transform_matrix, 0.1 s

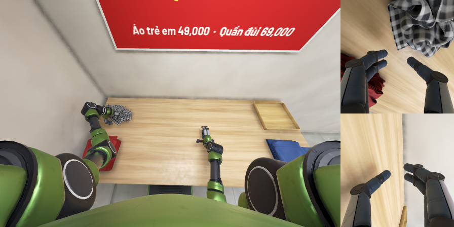R 488 -269 872, 95 4 -30, 30 2 95, 26, tips 0 -22 146, 12 21 147, -12 21 147. L 564 468 888, 0 0 -100, 58 -81 0, 40, tips 0 29 146, 12 -28 147, -12 -28 147. Base. Head 0 57. Camera 103 1 1719, 54 0 -84, 0 -100 0
right matrix: -0.040 0.296 0.954 0.488 0.999 0.016 0.037 -0.269 -0.004 0.955 -0.297 0.872; gripper: 0.026; thumb: 0.000 -0.022 0.146; index: 0.012 0.021 0.147; middle: -0.012 0.021 0.147
left matrix: 0.812 0.583 0.004 0.564 0.583 -0.812 -0.002 0.468 0.002 0.004 -1.000 0.888; gripper: 0.040; thumb: 0.000 0.029 0.146; index: 0.012 -0.028 0.147; middle: -0.012 -0.028 0.147
base: 0.000 0.000 0.000
head: 0.000 1.001

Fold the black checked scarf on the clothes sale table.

right matrix: -0.040 0.296 0.954 0.488 0.999 0.015 0.038 -0.269 -0.003 0.955 -0.297 0.872; gripper: 0.027; index: 0.012 0.022 0.146
left matrix: 0.812 0.583 0.004 0.564 0.583 -0.812 -0.003 0.452 0.001 0.005 -1.000 0.888; thumb: 0.000 0.029 0.145; middle: -0.012 -0.028 0.146
base: 0.000 0.010 -0.001
